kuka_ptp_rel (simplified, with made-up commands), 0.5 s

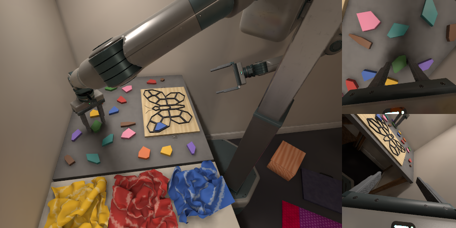R joints -46 23 -25 116 118 -1 12, 233 -85 56, 74 54 -41, 65 -39 66, 128. L joints 40 61 -72 72 75 -58 9, 512 573 11, 0 -1 -100, 4 100 -1, 67. Torso joints 927. Base. Camera -126 853 691, 42 -59 -69, -78 -62 5

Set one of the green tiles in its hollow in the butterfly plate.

L: PTP_REL {A1 -0.09, A2 -0.36, A3 0.05, A4 -0.59, A5 0.15, A6 0.08, A7 -0.38}
L: GRIP(47.7)
